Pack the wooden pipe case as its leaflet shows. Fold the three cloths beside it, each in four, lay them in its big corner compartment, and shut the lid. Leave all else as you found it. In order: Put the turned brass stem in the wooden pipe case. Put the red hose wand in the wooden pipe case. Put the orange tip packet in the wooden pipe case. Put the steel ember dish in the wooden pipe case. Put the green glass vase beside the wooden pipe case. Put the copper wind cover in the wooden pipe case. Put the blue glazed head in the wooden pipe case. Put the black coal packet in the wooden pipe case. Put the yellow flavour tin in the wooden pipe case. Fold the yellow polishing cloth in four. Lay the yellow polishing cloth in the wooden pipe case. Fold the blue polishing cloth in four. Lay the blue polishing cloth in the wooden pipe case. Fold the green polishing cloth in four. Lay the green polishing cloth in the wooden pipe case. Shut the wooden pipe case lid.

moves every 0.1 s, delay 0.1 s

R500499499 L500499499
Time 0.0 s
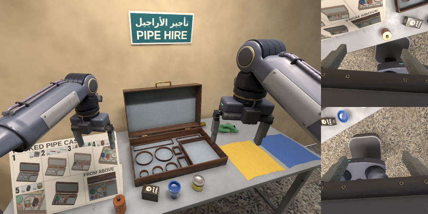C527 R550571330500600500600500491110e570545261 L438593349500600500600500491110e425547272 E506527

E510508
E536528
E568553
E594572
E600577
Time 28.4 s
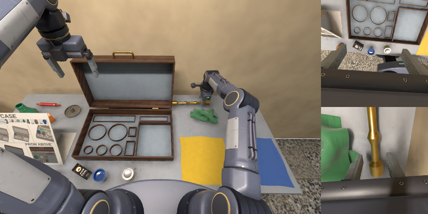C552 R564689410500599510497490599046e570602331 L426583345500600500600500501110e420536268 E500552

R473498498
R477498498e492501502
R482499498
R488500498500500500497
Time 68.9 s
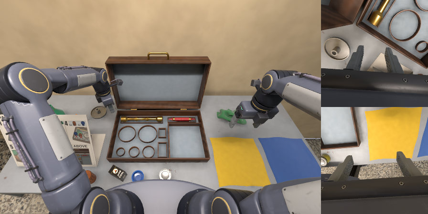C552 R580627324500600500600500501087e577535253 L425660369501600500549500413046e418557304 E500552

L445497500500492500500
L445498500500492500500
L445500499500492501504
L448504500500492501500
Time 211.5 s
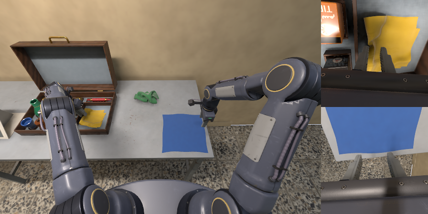C552 R554670355500600500500500600050e569553304 L374688378524597501597476501022e407602322 E500552

L512464492500505506500e525457500
L523468487501507510520e539446500
L528471486501507511500
L525475486500507510525
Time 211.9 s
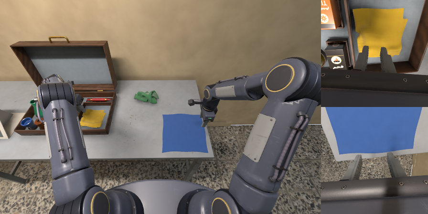C552 R554670355500600500500500600050e569553304 L379675375515599500599485494030e416585322 E500552

L521480489500506509500
L517484491500505507500
L513488493500504505500
L509491495500503504500
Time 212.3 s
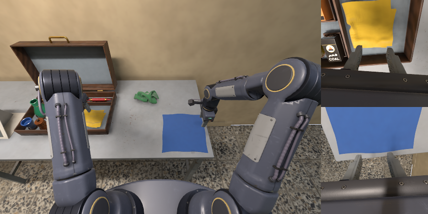C552 R554670355500600500500500600050e569553304 L387667371503600500599497486048e428570319 E500552

L505494497
L502497498500500501503
hold
L500500499
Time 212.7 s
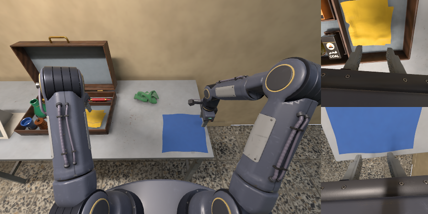C552 R554670355500600500500500600050e569553304 L389666370500600500599500485048e432567317 E500552

hold
hold
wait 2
R500500499 L509499498500503500500
R500502499 L519498497500506500500
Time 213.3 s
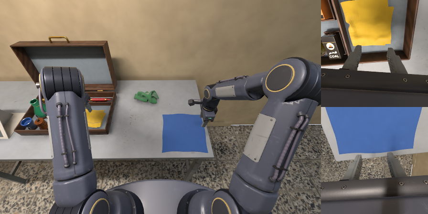C552 R554670355500600500500500600050e569553304 L389666370500600500599500485051e432567317 E500552

R500503499 L531498495500510500500
R501504499 L538498494500513500500
R500505499 L546498493500516500500e524486492
R500506499 L551497492500517500500e526485491
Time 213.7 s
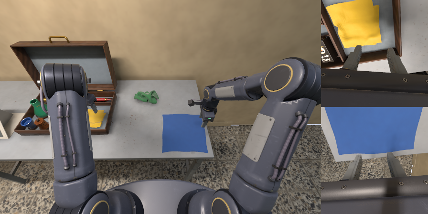C552 R554671355500600500500500600050e569553305 L400666369500600500596500472051e437563315 E500552

R500506499 L553497492500518500500e526486490
R501505499 L553498492500518500500e524488490
R500505499 L552499492500518500500e523490490
R500506499 L553498492500518500500e522491490
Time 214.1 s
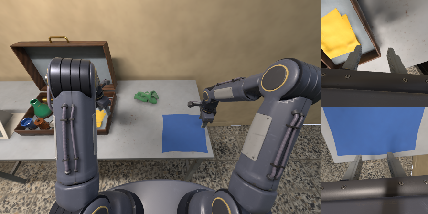C552 R554674355500600500500500600050e569555307 L424665366500600500584500446051e450555310 E500552

R499506498 L553498492500518500500e522492490
R500506498 L553498492500517499500e522494491
R500505499 L552498491500517499500
R500505500 L552498492500518500500
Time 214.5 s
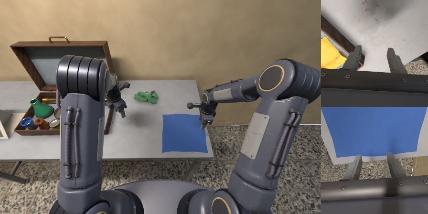C552 R554676355500600500500500600050e568556308 L443664363500600500571500429051e456553307 E500552

R500505499 L552498492500518500500
R500506499500499501500 L551498492500517500500
R499506499 L551500492500517500500
R499505499 L551503492500518500500e524505496
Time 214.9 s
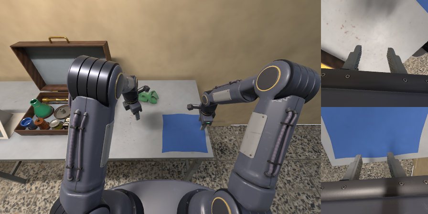C552 R554679355500600500500500600050e569558309 L465664361500600500550500414051e465552303 E500552

R499505499 L550508492500517500500e525508498
R500506499 L549513492500517499500e525512501
R500506499 L547520492500516499500e524516505
R500505499 L544525493500515500500
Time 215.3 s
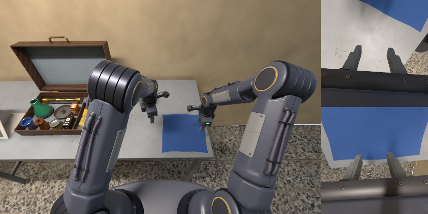C552 R554681355499600500499500600050e569559311 L485667358500600500528500404051e475554302 E500552

R499504499 L537527494500512500500
R499504499 L532526494500511499500
R499503499 L525522495501508499500
R499503499 L520518496501507500500
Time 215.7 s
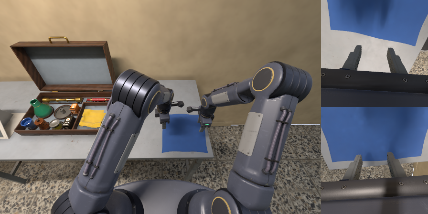C552 R554684355499600500499500600050e568561312 L502678356500600500509500400051e484562305 E500552

L515513497500505500500
R499501499 L511509497500504499500
L505504498
hold
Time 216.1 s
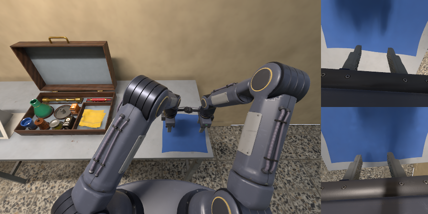C552 R554685355499600500499500600050e568561313 L509684355500600500501500400051e488568306 E500552

hold
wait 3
L498500500
hold
L498499499
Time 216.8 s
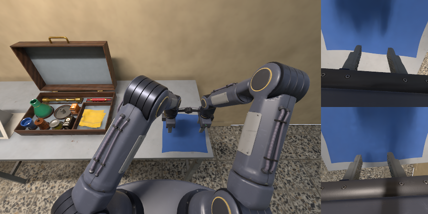C552 R554685355499600500499500600050e568561313 L509685355500600500501500400051e488568306 E500552

hold
L499499499
R500500499 L499501499
R500505499 L499505500
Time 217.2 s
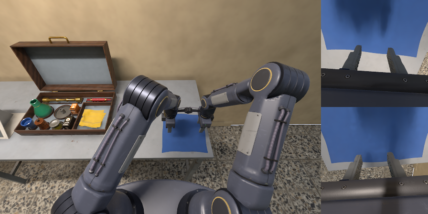C552 R554685355499600500499500600050e568561313 L509685355500600500501500400051e488567306 E500552

R500511499 L498511500
R500519499 L498519500
R501523500501501499500 L498523500500500500497
R501522500 L498523500
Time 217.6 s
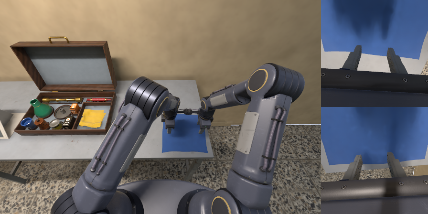C552 R554691355499600500499500600050e567566317 L508691355500600500501500400051e489572309 E500552

R500518500 L498519501500501500500
R500513499 L499513500
R500509499 L499510499
R500504499
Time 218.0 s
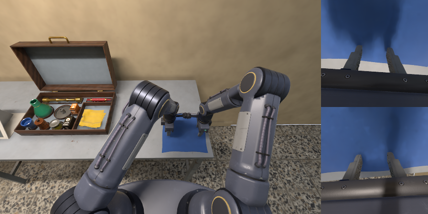C552 R554698355500600500500500600050e566570319 L508698355500600500500500400048e489576311 E500552

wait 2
R499499499
L499500499
R499500499 L499501499
R499501499 L499502499
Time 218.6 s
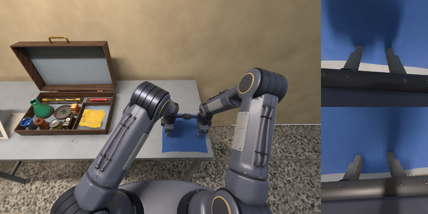C552 R555699355500600501500499600050e566571320 L508699355500600500500500400048e489578312 E500552

R499502499 L499502500
R499502499 L499503500
R499503499500500500497 L499503499
R499502499500500500496
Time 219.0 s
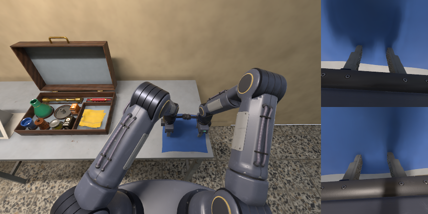C552 R555700355500600501500499600050e566571321 L508700356500600500500500400048e490578312 E500552

R499502499500500500509
R499502499500500500492 L499502499500500500494
hold
hold
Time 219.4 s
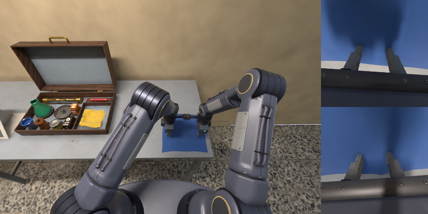C552 R555700356500600500500500600046e566572321 L508700356500600500500500400048e490578313 E500552

hold
hold
R500501499 L499501499
R500501499500500500495 L499502499500500500495
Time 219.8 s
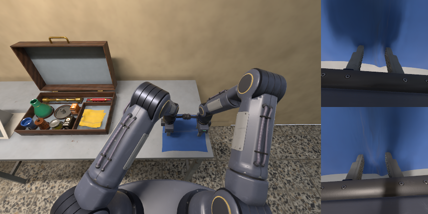C552 R554700356500600500500500600042e566572321 L508700356500600500500500400042e490578313 E500552

R500502499
R499502499500500500495 L499502499500500500495
hold
R499502499500500500495 L499502499500500500494
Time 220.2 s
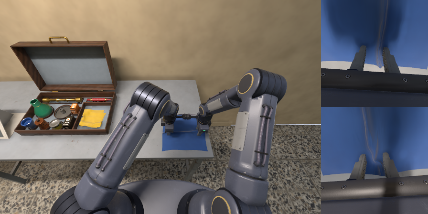C552 R555700356500600500500500600032e567572321 L508700356500600500500500400033e490578313 E500552

hold
hold
hold
R500501498500500500494 L499502498500500500495
hold
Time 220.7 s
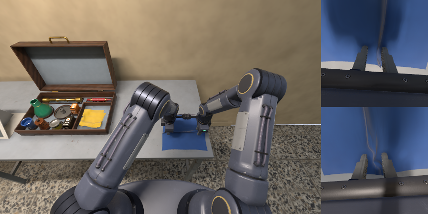C552 R555700356500600500500500600028e567572321 L508700356500600500500500400027e490578313 E500552

R500502499
hold
R499502499500500499496 L499502499500500500495
hold
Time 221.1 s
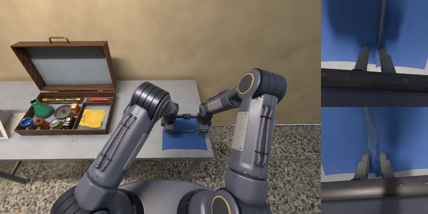C552 R555700356500600500500500600018e567572321 L508700356500600500500500400017e490578312 E500552

R499502498500500500491 L499502499500500500491
R500502498500500500491 L499502499500500500491
R500502498500500500495 L499502499500500500495
L499502498500500500495
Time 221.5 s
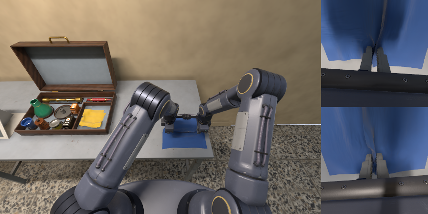C552 R554700356500600500500500600003e566572321 L508700356500600500500500400004e490578312 E500552

R500502499
hold
hold
hold
hold
hold
R500501499 L498503498
hold
R500502499 L498502498
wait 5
L498503498
hold
hold
L498502498
hold
hold
hold
L498503498
hold
hold
L498502498
hold
hold
R500501499
L498503498
R500502499
hold
L498502498
hold
hold
L498503498
hold
hold
L498502498
hold
hold
hold
L498503498
R500501499
hold
R500502499 L498502498
hold
hold
hold
L498503498
hold
hold
hold
R500498499 L498499499
R500493499 L498494499
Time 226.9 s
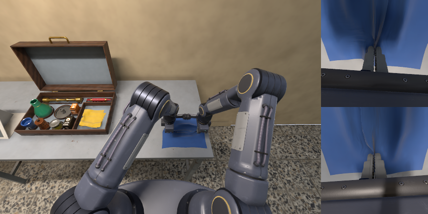C552 R554700356500600500500500600003e566572321 L508700356500600501499501400003e490578312 E500552

R500487500 L499487499
R499481500 L499481499500499501500
R499477499 L499478500
R499476500 L499477500
